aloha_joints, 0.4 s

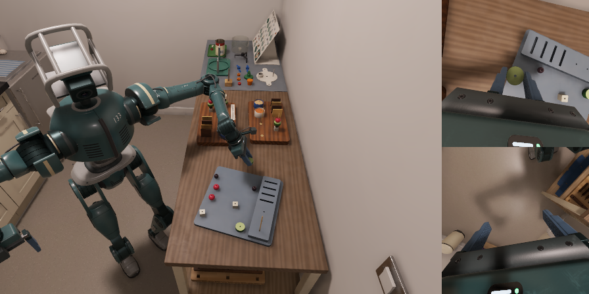R joints 145 87 -122 115 102 -109 29, 333 -417 233, 0 0 -100, 0 100 0, 110. L joints 80 81 -84 114 -122 78 75, 463 448 113, 40 31 -86, 62 -79 0, 35. Torso joints 394. Base. Camera 976 -233 1011, -51 50 -70, 70 72 0
[1.392, 1.408, -1.463, 1.990, -2.136, 1.364, 1.314, 0.32, 2.525, 1.521, -2.136, 2.009, 1.782, -1.902, 0.510, 1.00, 0.394, 0.000, 0.000, 0.000]

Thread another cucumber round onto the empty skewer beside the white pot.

[1.373, 1.694, -1.431, 2.036, -2.048, 1.262, 1.127, 0.29, 2.525, 1.521, -2.136, 2.010, 1.781, -1.903, 0.511, 1.00, 0.394, 0.000, 0.000, 0.000]
